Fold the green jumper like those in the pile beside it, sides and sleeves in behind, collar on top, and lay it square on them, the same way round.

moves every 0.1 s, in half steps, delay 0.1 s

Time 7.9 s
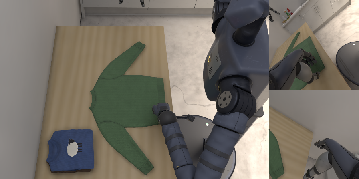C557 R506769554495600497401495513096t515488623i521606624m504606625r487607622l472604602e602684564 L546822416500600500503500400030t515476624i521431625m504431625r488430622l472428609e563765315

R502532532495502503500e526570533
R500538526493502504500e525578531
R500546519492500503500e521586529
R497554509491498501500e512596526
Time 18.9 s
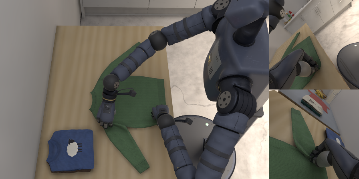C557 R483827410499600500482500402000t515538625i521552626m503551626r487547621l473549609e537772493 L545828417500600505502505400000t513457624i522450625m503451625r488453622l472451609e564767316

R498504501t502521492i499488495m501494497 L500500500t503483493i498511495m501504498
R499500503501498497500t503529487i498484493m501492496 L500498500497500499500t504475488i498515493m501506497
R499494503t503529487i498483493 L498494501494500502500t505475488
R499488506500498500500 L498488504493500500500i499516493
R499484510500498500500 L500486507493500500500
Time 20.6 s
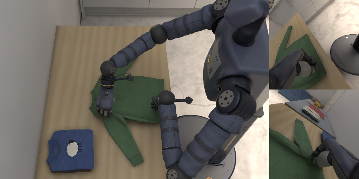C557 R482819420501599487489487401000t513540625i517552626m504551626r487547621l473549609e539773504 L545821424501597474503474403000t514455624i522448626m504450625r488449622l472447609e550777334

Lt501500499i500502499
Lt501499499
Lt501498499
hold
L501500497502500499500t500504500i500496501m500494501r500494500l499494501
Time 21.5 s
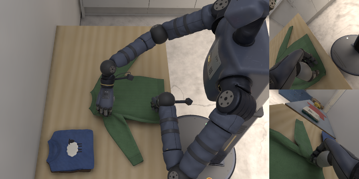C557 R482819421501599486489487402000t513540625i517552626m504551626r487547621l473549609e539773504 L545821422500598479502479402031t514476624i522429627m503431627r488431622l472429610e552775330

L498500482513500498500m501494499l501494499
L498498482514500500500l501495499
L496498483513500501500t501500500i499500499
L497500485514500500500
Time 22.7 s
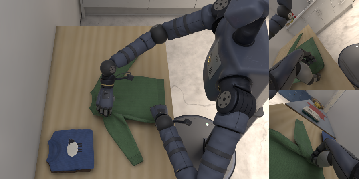C557 R482819421501599486489487402000t513540625i517552626m504551626r487547621l473549609e539773504 L543824415500600510502510400041t515481624i521426625m504425626r487425622l473423609e566763312

L498516497507500500500
L499512498504500499500
L500508500
hold
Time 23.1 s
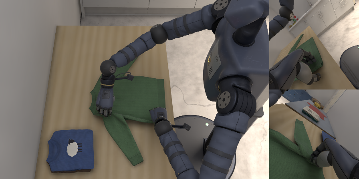C557 R482819421501599486489487402000t513540625i517552626m504551626r487547621l473549609e539773504 L543826414500599513502513401041t515481624i521426625m504425626r487425622l473423609e567763312

L501502502
hold
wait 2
L500502500
hold
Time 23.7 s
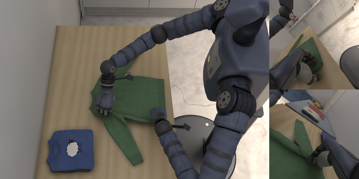C557 R482819421501599486489487402000t513540625i517552626m504551626r487547621l473549609e539773504 L543827415500599513502513401041t515481624i521426625m504425626r487425622l473423609e567763312

L500502500
L500502500
hold
L500504500t500499500
L500504500503500501500
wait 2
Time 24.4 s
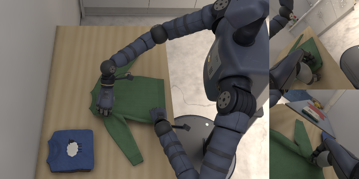C557 R482819421501599486489487402000t513540625i517552626m504551625r487547621l473549609e539773504 L543827414500599514502514401041t515481624i521426625m504425626r487425622l473423609e567763312

hold
Lt500499501
L501504502500500500500
hold
L500504500
L500504500t500494500i500504500m500505500r500505499l500504500
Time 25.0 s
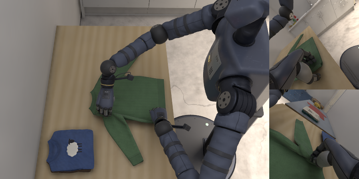C557 R482819421501599486489487402000t513540625i517552626m504551625r487547621l473549609e539773504 L543827414500599513502513401040t515481625i521426625m504425626r487425622l473423609e567763312

L499504503t500493499i500505500r500506499l500505500
L501504504m500506499r500506500l500505500
L501504504t500494499i500505500m500506499r500505500l500505500
L501504504t500496500i500505500m500505500r500505500l500505500
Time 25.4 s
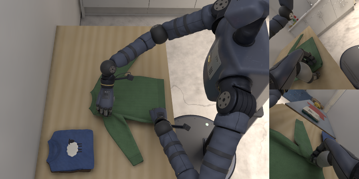C557 R482819421501599486489487402000t513540625i517552626m504551625r487547621l473549609e539773504 L543827415500599514502514401029t515475624i521431625m504431625r487431622l473428609e567763312

L501502504m500504500r500505500l500505500
L501502504t500497500i500505500m500504500r500505500l500505500
L500504507t500496500i500505500m500505500r500505500l500505500
Lt500496500i500505500r500505500l500505500
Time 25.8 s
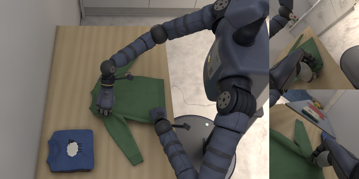C557 R482819421501599486489487402000t513540625i517552626m504551625r487547621l473549609e539773504 L543827416500599514502514401020t515472624i521437625m504438625r487438622l472435609e567764313

L501504504t500495500i500505500m500505500r500505500l500505500
L501502504t500495500i500505500m500505500r500505500l500505500
L500502507t500495500i500505500m500505500r500505500l500505500
L500504507t500495500i500505500m500505500r500505500l500505500
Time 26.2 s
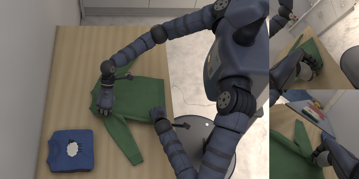C557 R482819421501599486489487402000t513540625i517552626m504551625r487547621l473549609e539773504 L543827417500599514502514401009t515467624i521443625m504444625r487445622l472442609e566765313

Lt500495500i500505500m500505500r500505500l500505500
L501504504t500494500i500506500m500505500r500505500l500505500
Lt500494500i500506499m500505500r500505500l500505500
L501504504t500493500i500506499m500506500r500504500l501505500
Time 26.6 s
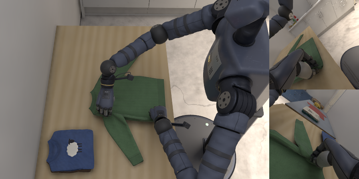C557 R482819421501599487489487402000t513540625i517552626m504551625r487547621l473549609e539773504 L543827418500599514502514401000t515464625i521448626m504449626r487451622l472448609e566766314

L499504503t500491499
L499504503t501492498m500502499
L498504501t501486496i499507498m501504498
Lt502483494i499508497m501505497
hold
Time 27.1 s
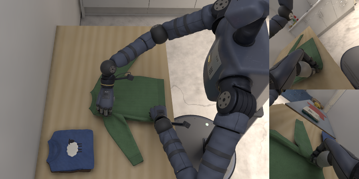C557 R482819421501599486489487402000t513540625i517552626m504551625r487547621l473549609e539773504 L543827418500599514502514401000t515463626i521449626m504450627r487453622l473451609e566766314

hold
L501500502497500499500t502477491i498512495m500507496
R500498500498500501500 L501496502494500499500t503469487i498517493m501509495
R499498503 L502490506491500501500t504468486
R501500504498500501500 L501486509488500500500
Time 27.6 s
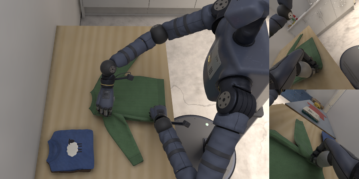C557 R482819420501599486489486402000t513540625i517552626m504551625r487547621l473549609e539774505 L543827418500599511503511401000t514463626i520449626m504451626r487453622l473451609e565767315

R502500506497500502500 L502484511484500501500
R500500507 L503486512481500500500
R500500507496500501500 L502488513481498500500
R502502506494498499500 L500492512481500500500
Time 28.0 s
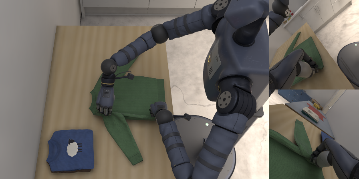C557 R482819422500599484489484402000t513539625i517552626m504551625r487547621l473549609e540774506 L543824420500600498503498400000t514463626i519449626m505450626r487453622l473451609e560771321

R502502506494496499500 L500494512480500499500
R500500507496496501500 L502492513482500498500
R499500510494498502500 L503494515483500499500
R499502510494498502500 L502494518481500500500
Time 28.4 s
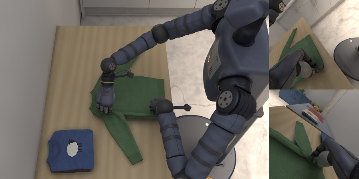C557 R482819423500598480491480402000t513539625i517552626m504551625r487547621l473549609e542776507 L543822422501599485503484401000t514463626i519449626m505450626r487453622l473451609e554775329

R499502510496496501500 L502496518481500500500
R501502509496496501500 L501498516481500500500
R499502510493498500500 L501500516480500499500
R499502510493498500500 L502500518480500499500
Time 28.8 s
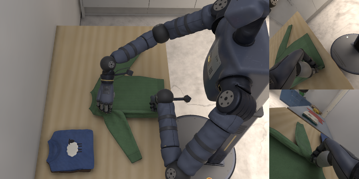C557 R482820425500597476494476403000t513539625i517552626m504551625r487547621l473549609e543777509 L544821425501596470503470405000t514463626i519449626m505450626r487453622l473451609e547779339

R500504512494496502500 L502502518481500500500
R500506512494496502500 L502504518483500499500
R500506512493498500500 L501504516483500499500
R500508512493498500500 L501506516481500500500
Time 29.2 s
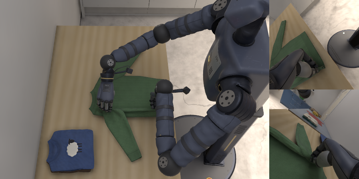C557 R482820427500596471496471404000t513539625i517552626m504551625r487547621l473549609e544778509 L544822428502590457503457410000t514463626i519449626m505450626r487453622l473451609e542781350

R500508514493498500500 L500508519481500500500
R498508516491498501500 L500508519480500499500
R500510514494498502500 L501508516483500499500
R500508512496498501500 L503508515486500500500
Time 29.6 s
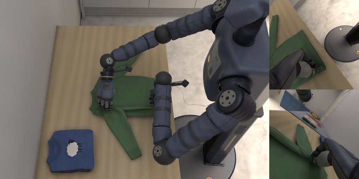C557 R482822430500594465498465406000t513539625i517552626m504551625r487547621l473549609e546780510 L544823432502583444503444417000t514463626i519449626m505450626r487453622l473451609e538782361

R500504507496498501500 L500506512490500499500
R501504504 L500504507493500500500
hold
L501500502
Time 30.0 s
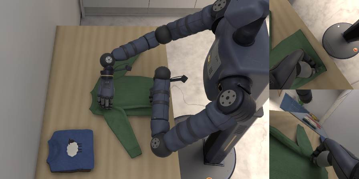C557 R482823432500593463499463407000t513539625i517552626m504551625r487547621l473549609e547780510 L544824433502579438502438421000t513463626i519449626m505450626r487453622l473451609e537782366

hold
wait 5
L500500500503502501500t504471488i500514494m499507496r500498500l499498500
R501500497 L501500502t503486494i501503498m499498498r500493500l500494500
R498502494502500499500 L501500504504500499500t502503498i502490501m499488499r499481502l498485501
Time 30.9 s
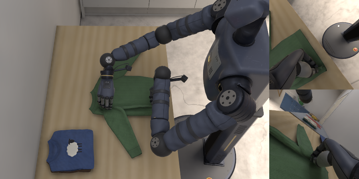C557 R482823432500593463499463407000t513539625i517552626m504551625r487547621l473549609e547780510 L544824434501580440502440420000t513463625i518449626m504450626r487452622l472450609e537782366

R500502493503502498500 L500500507506500501500t502510499i502487500r500487500l500484500
R500502493 L501498509507500500500t502512500i502484501m500486500r501493499
R501502494502502499500 L500498512509500499500i501492499m500493500r501496499l501494499
R501502494 L499500510510500501500t500503500i501498499
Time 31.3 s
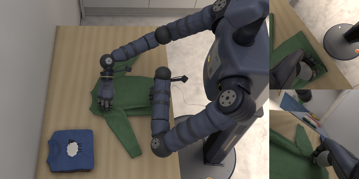C557 R482824430501593464497464407000t513539625i517552626m504551625r487547621l473549609e546780509 L544824436501582443502443418021t515471624i521434626m504436625r488438622l472434609e538783365

R501500494503500501500 L499500510508500502500
R501500494504502499500 L500498512507500500500t500499500
R499500496 L500498512507500500500
R499502496 L499498510509500499500
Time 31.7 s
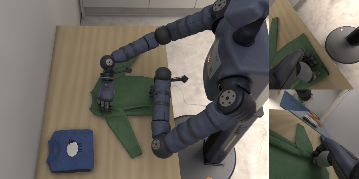C557 R482824429501594467496467406000t513539625i517552626m504551625r487547621l473549609e546780509 L544824438501586448502448414023t515472624i521434625m504434625r488434622l472433609e538783365

R499502496502500499500 L499498510510500501500
R501500494503502501500 L500496507510500501500
R501500494503502501500 L500492507510500501500
L497492507507500500500
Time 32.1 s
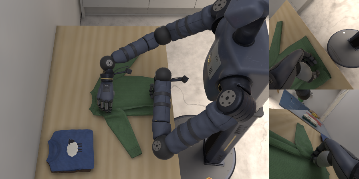C557 R482824428501595468495468405000t513539625i517552626m504551625r487547621l473549609e545780508 L544824440501589455502455411022t515472624i521434625m504434625r488434622l472433609e539783363

L497492507507500500500
L498494504
R501500497 L501496502503500501500
L500498500
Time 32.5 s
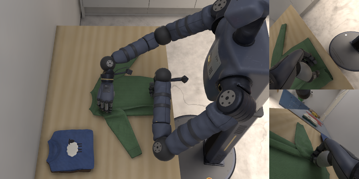C557 R482825428501595468495468405000t513539625i517552626m504551625r487547621l473549609e545780508 L543822442501591459502459409022t515472624i521434625m504434625r488434622l472433609e539783362

R500500500502502499500
hold
R500500500500500500500
L500498500502500499500t500505500i500495500m500495500r500495500l500495500
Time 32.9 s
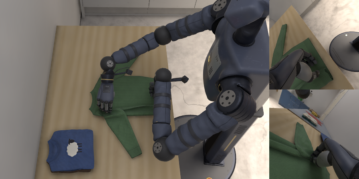C557 R482825428501595469494469405000t513539625i517552626m504551625r487547621l473549609e545779508 L543822442501591459502459409022t515472624i521434625m504434625r488434622l472433609e539783362

L499490498504502499500t500514500i500487500m500487500r500490500l501488500
L499480496509504499500t500521500i500480500m500485500r500483500l500482501
L496466493515506497500m500484500l501486501
L491460487519508497500r500488499
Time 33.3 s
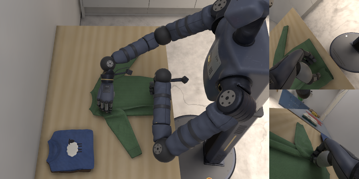C557 R482825428501595469494469405000t513539625i517552626m504551625r487547621l473549609e545780508 L543819442501593464500464407052t515487624i521419625m504421625r488421622l472417610e539782358

L485460477524510496500l500496499
L481462467524514496500
L477470458521520496500r500499500
L474480450515524497500
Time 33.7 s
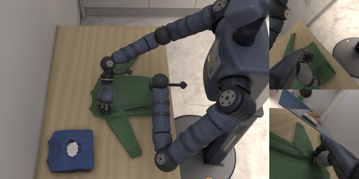C557 R482825428501595469494469405000t513539625i517552626m504551625r487547621l473549609e545780508 L540810436500598480490481402065t515493624i521414625m504413625r488413621l473413610e541777344

L472486439513526498500
L469488432512524497500
L467492428511522498500
L467494428509522499500
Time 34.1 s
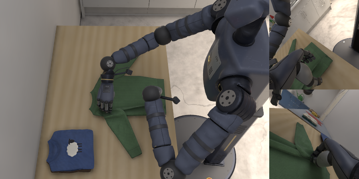C557 R482825428501595469494469405000t513539625i517552626m504551625r487547621l473549609e545780508 L533807423499600491472491404065t515493624i521414625m504413625r488413621l473413610e546769329

L469494427509522496500
L467494428509524496500
L467498431509526499500
L467504431506528498500
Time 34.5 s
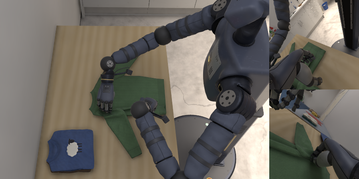C557 R482825428501595469494469405000t513539625i517552626m504551625r487547621l473549609e545780508 L526806407500600499455499411065t515493624i521414625m504413625r488413621l473413610e552762320

L468510433502530499500
L469516434500532500500
L469524439498532501500
L471532442498532501500
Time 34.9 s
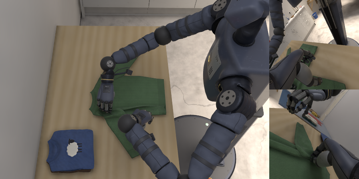C557 R482825428501595469494469405000t513539625i517552626m504551625r487547621l473549609e545780508 L519809393501600501436501423065t515493624i521414625m504413625r488413621l473413610e552760318

L476534449500528500500
L480530458500524500500
L483524471498518501500
L490518481498512501500
